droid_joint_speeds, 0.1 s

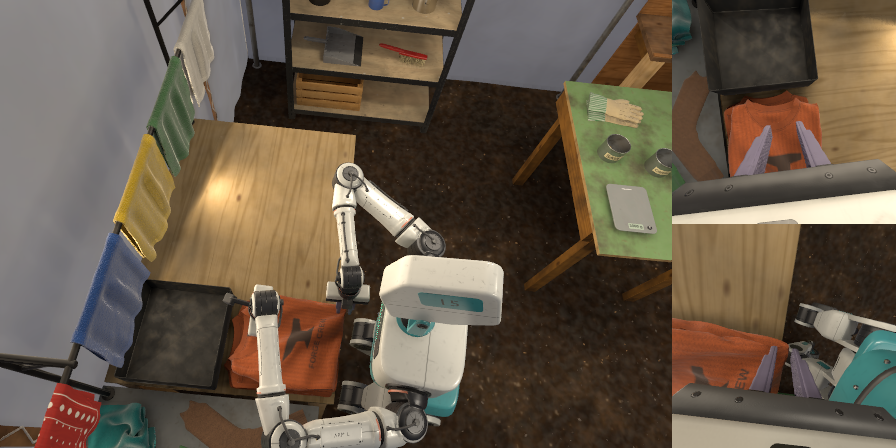R joints 102 31 -96 140 96 -78 10, 247 -77 864, -1 7 -100, -99 -13 0, 26. L joints 111 23 -89 92 -81 90 78, 495 50 1011, 22 -8 -97, 14 -98 11, 45. Torso joints 281. Base. Camera 267 355 2304, 4 -45 -89, -98 -20 6

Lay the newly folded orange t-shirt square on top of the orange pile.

[0.05, 0.00, 0.06, 0.00, 0.09, -0.03, 0.00, 0.80, 0.00, 0.00, 0.00, 0.00, 0.00, 0.00, 0.00, 0.65, 0.000, 0.000, 0.000, 0.00]
